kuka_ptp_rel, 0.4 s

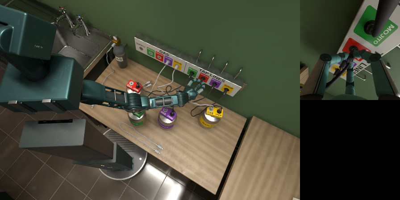R joints 83 35 52 28 -55 -47, 290 -640 288, 68 -72 -14, 11 -9 99, 12, tips 0 -12 150, 15 9 151, -11 7 150. Torso joints 822. Base. Camera -261 -323 1293, 41 1 -91, -3 -100 -2

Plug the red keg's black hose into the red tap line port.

PTP_REL {A1 -0.88, A2 1.58, A3 -2.95, A4 -0.06, A5 1.62, A6 0.15}
GRIP(26.1)
